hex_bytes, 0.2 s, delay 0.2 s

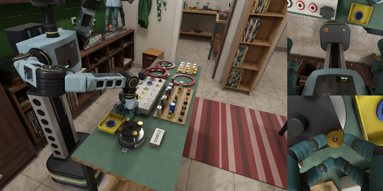R -55 578 654, 0 100 0, -72 0 69, 18, tips 18 -17 130, 19 17 131, -19 6 127, -19 -6 127. L -129 170 852, 0 100 0, -19 0 -98, 112, tips 19 66 131, 19 -66 131, -19 -66 131, -19 66 131. Base. Camera 680, 2 56 83, 100 -3 0

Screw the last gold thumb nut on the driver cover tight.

80781F8037F27FF67CC578007B880880085481080084280A8007BE80A800800800800800800000800800800800800800800800800800800800800800800
